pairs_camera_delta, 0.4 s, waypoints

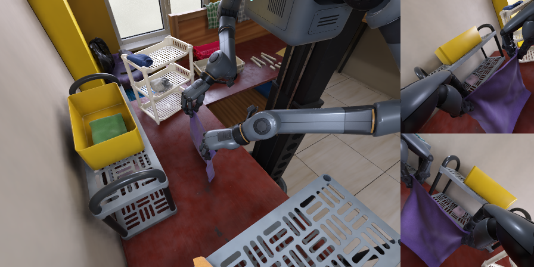R -34 -83 800, -15 77 62, -83 25 -51, 0, tips 15 37 124, 24 52 125, 6 51 124, -13 48 121. L 31 57 673, -21 55 81, 98 10 18, 0, tips 16 -36 125, 24 -50 125, 6 -50 125, -13 -48 121. Base. Camera 743, -3 -66 -75

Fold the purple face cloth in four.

R: position x=-33 y=+29 z=+15 rotation rx=-1.7 ry=-2.2 rz=+1.3 thumb thumb_x=+5 thumb_y=+22 thumb_z=-8 index index_x=-1 index_y=-15 index_z=-6 middle middle_x=+0 middle_y=-6 middle_z=-2 ring ring_x=+0 ring_y=+1 ring_z=+0 | L: position x=-33 y=+29 z=+15 rotation rx=+0.0 ry=-2.8 rz=+2.5 thumb thumb_x=+3 thumb_y=-23 thumb_z=-9 index index_x=-1 index_y=+13 index_z=-5 middle middle_x=+0 middle_y=+7 middle_z=-4 ring ring_x=+0 ring_y=+0 ring_z=+0 | base forward=+0 left=+0 turn_left=+0.0
